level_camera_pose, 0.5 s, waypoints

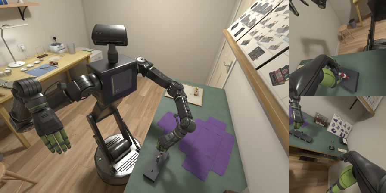R -308 494 355, 0 100 0, 72 0 -69, 96, tips 15 -12 123, 21 106 124, 4 106 125, -13 107 122, -28 104 102. L 155 738 484, 0 100 0, 97 0 25, 6, tips 14 -37 124, 24 -59 125, 6 -56 124, -10 -43 56, -22 -41 51. Base. Camera 835, 4 60 80, 100 -6 0
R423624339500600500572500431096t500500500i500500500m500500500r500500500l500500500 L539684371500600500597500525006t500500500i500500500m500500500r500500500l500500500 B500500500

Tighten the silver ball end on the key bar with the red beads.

R423623339500600500572500431096 L539685371500600500543500590012t501503500i500497499m500497500
